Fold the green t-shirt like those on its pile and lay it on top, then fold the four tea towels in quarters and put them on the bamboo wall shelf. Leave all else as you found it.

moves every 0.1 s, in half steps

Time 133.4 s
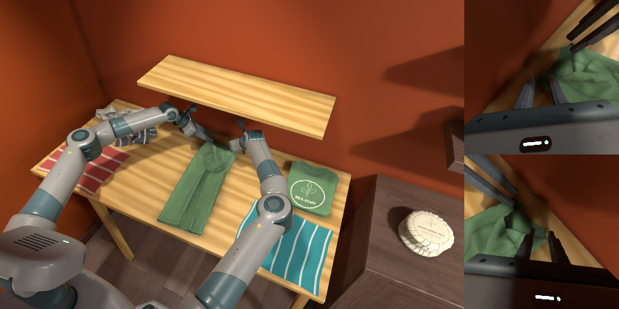C547 R510740486478577560594500535035e535681360 L479740500560577523535500406034e371685433

R499516496 L499504496
R500510497
R499506499 L500496497
R499508499 L500500497
L500504497
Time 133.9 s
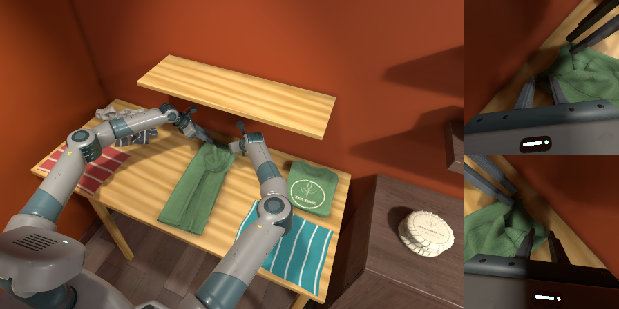C547 R510742486478577560594500535035e535682360 L479741500560577523535500406034e371686433

hold
hold
hold
hold
R499508496500500500490 L499500499500500500466
R499506496500500500490
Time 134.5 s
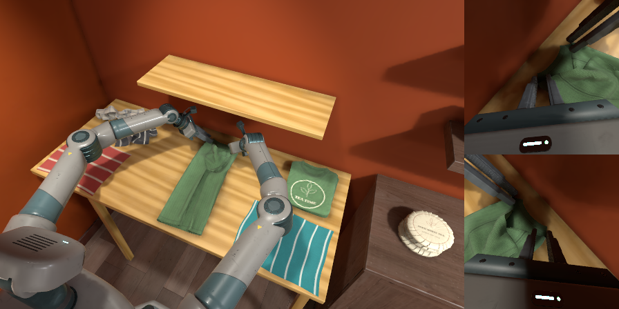C547 R509742485477576560593500536025e535683360 L479742500560577523535500406008e371687433

R500506497499500499490
R501506499499500499490
R501506499499500499492 L500500500
R501508499499500499492 L500502500
hold
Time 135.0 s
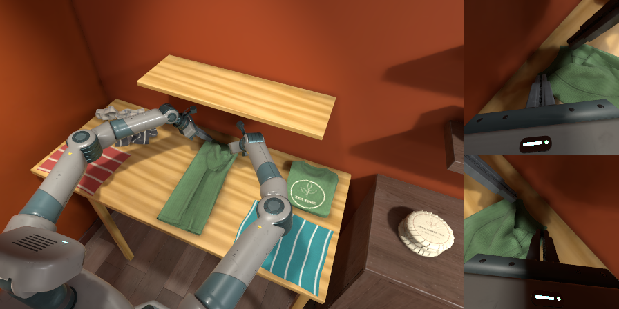C547 R509742486477576560593500536007e535683360 L479742500560576523535500406003e371687433

R502506496 L500504497
hold
hold
hold
R500508497
hold
hold
hold
R503506497
L500506497
hold
R502508496 L500504497
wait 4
R503506497
hold
hold
R500508497
hold
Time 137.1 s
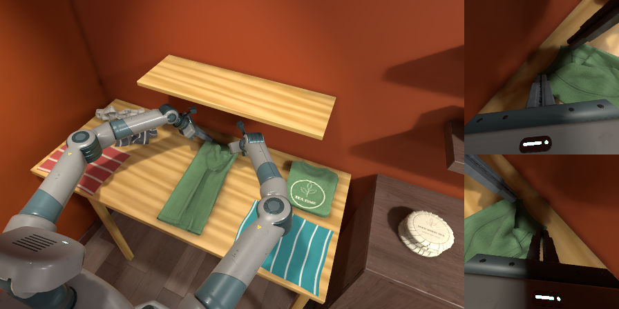C547 R509742486477576560593500536007e535683360 L479742500560576523535500406003e371687433

hold
hold
R502506496
hold
hold
hold
hold
R503508497
hold
hold
hold
R500506497
hold
R502508496
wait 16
R500488492506502500500 L497488491503500494500
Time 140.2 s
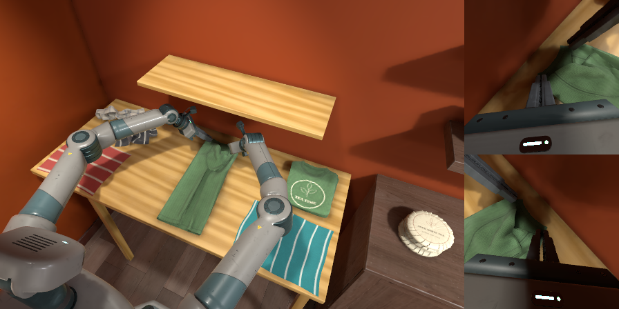C547 R509742486477576560593500536007e535683360 L479742500560576523535500406003e371687433

R498468483514502503500 L495468483507498487500
R491438467527504505495 L487438466513496476500
R483412450535506508500 L479412446518494469500
R474400431538504508500 L472400427518498467500e381466494
R468402420534498507500 L468400414518502469500e387468488
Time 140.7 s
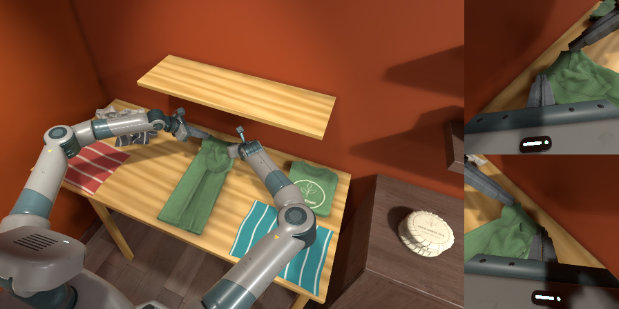C547 R507728477477561576595496532004e548675347 L476727491572561533539504408003e352682433

R464408413527492502500 L469408409515510478500e404472486
R464412410517486498500 L467414404513516488500e423472485
R463416408509480492500 L466416403510520499500
R463420406502476487500 L462420398510524507500
R462424401496472484500e520448443 L461424394511528514500
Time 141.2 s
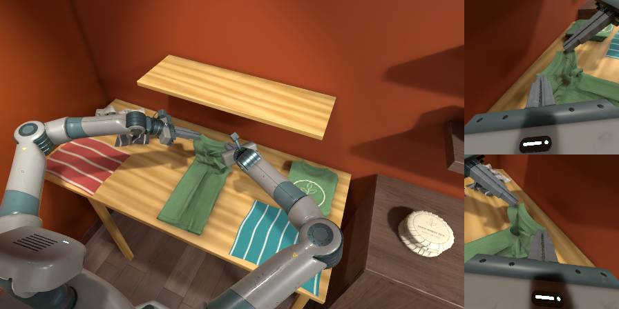C547 R500711460471553579591490541004e558665331 L469711473579554530530510405003e334674429

R462430398493468481500e516450447 L461430391511532517500
R462440398491464479500 L462440393512536519500
R462452401492462477500 L462452396512538522500
R466466408494460476500 L465468401513540523500
R467478416494460476500 L467480410515540522500e489480491
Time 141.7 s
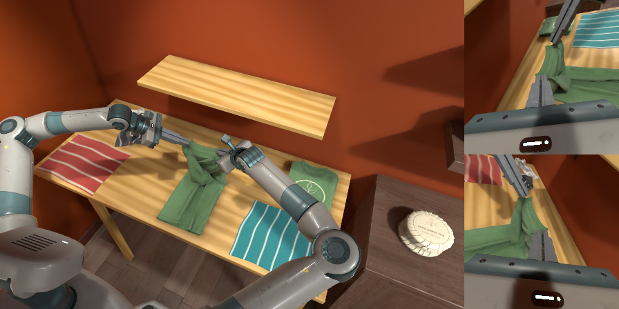C547 R492699439461562569576479562004e562656319 L461699451577562516504521402003e326666425

R471492420494460476500 L468492414515540519500e490486493
R471502423496460476500 L470500418516540517500e492490494
R471508423499460476500 L470508418516540517500e492496497
R471514423501460477500 L470514418518540516500e493502498
R471518423501460477500 L470520418518540513500e492500497
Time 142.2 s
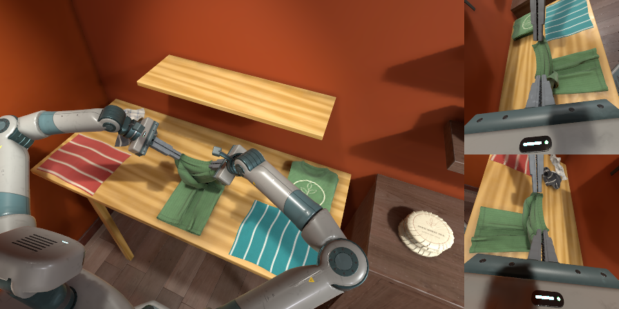C547 R486700421455571554547467582004e564657314 L454700431570571502470533411003e323663424

R472524424501460477500 L468524420518540513500
R472528424502460476500 L470526421518540513500
R472530424503460477500 L470530421519540512500
R472534427505460476500e505502490 L471534423521540510500
R475538430505462476500 L472538424521538510500
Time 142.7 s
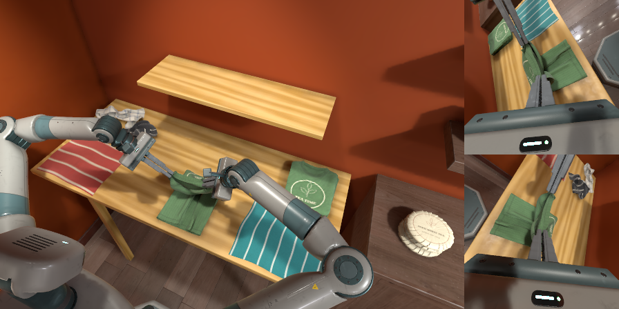C547 R481706407453577544518460590003e566659311 L449706417564577494445540427003e321664423

R475542433506462475500 L474544429524538511500
R476550434509464475500 L474552431525536509500
R476566434512466475500 L474568431527534508500e507510504
R476582434513470476500 L474582431528530506500e508514506
R476598440515474478500 L475598436528526504500e511524509
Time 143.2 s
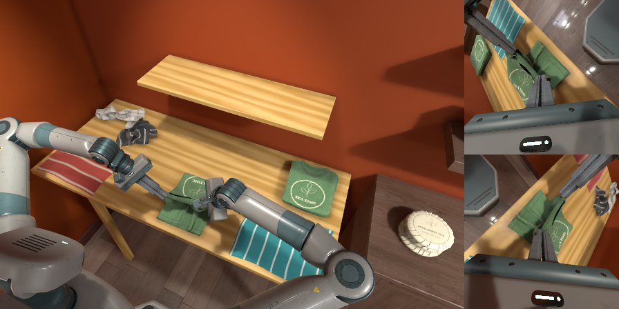C547 R475721391458582539485451586003e567661309 L443721400557582494425549455003e322666424

R482604449516480479500 L479604446527522502500
R485594464513484482500 L486594461520516501500
R492576477510488488500 L491576476516512502500
R495546489506492492500 L495546489510508502500
L497520494506504500500
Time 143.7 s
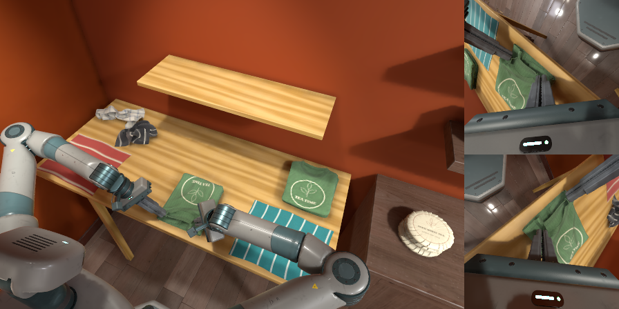C547 R473737385462583541471447580003e568669311 L441737394556583499421553469003e325674426

hold
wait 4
L499500499
R500500500
L499502499
hold
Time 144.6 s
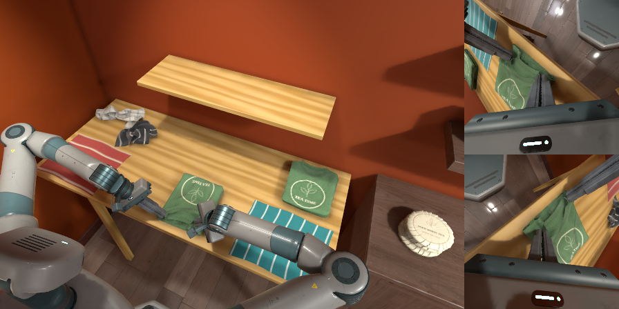C547 R473738385463583542470447579003e568669312 L440738394556583499421553470003e325674426

hold
hold
R502500493 L497498500
R502500487e502496493 L496498498
R503500480 L493498498
R505498476 L492500497
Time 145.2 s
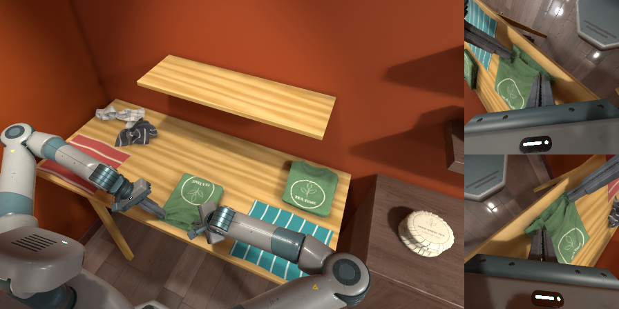C547 R473738384463583542470447579003e569669310 L440738394556583499421553470003e324674426

R506498478 L490500498
R505498482
hold
hold
hold
